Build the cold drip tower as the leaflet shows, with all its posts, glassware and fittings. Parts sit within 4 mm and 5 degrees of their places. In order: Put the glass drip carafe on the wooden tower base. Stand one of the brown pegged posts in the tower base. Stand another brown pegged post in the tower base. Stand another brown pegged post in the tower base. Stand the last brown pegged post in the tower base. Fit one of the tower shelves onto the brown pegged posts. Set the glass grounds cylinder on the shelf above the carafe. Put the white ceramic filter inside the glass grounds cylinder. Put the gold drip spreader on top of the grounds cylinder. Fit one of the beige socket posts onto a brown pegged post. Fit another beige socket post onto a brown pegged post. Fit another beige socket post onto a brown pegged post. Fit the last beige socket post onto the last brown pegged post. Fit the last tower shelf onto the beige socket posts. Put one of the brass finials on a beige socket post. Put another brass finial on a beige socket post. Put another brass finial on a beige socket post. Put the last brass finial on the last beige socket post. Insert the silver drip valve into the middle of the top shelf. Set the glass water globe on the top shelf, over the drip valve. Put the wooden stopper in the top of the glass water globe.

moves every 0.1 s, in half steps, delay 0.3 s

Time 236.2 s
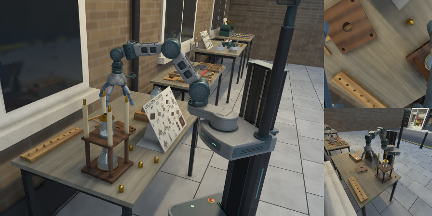C523 R442645609497600500458499409161t500398652i602500653m500602652r398500653e514564598

R493592562500518498500
R491592559500518500500
R493592560500518500500
R493590558502516500500
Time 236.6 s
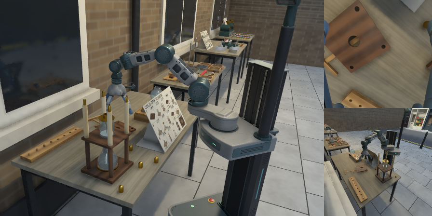C523 R441665622500600500446500416161t500398652i602500653m500602652r398500653e506574605

R492584553502514502500
R493564540502510502500
R496542528502506502500
R497520512
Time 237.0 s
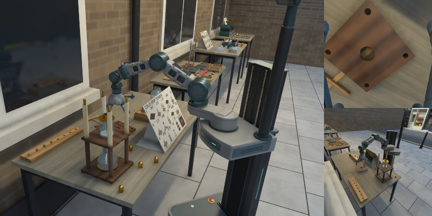C523 R439684634501600499437500422161t500398652i602500653m500602652r398500653e500587612

hold
R500500500500500500500
hold
hold
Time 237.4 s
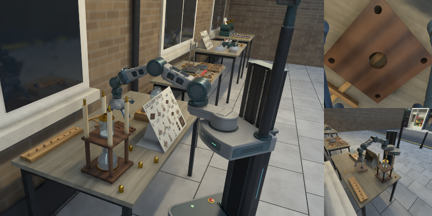C523 R439690638500600500435500424161t500398652i602500653m500602652r398500653e499592614

R498512500
R498528500
R498548500
R500558498
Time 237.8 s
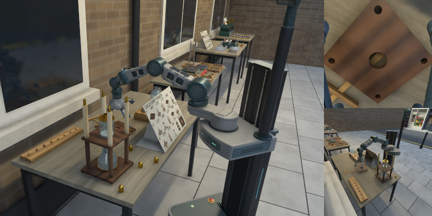C523 R439691638500600500435500424161t500398652i602500653m500602652r398500653e498593614

R502554498
R500538500
R500520502
hold
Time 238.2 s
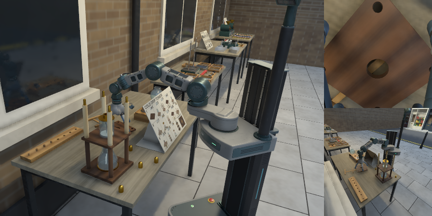C523 R439701638501600500435500424161t500398652i602500653m500602652r398500653e496600615

hold
Rt500506504i492500505m500495504r507500504
Rt500512505i486500505m500489505r513500505
Rt500513504i485500504m500487505r512500504
Rt500505501i496500501m500487502r502500500
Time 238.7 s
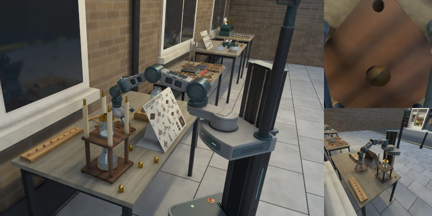C523 R439704638500600500435500424161t500398653i602500653m500602652r398500653e496602615

Rt500505503i491500504m500491504r507500504
Rt500512505i480500507m500482507r518500507
Rt500519507i470500508m500472509r528500509
Rt500520506i469500508m500470508r529500508
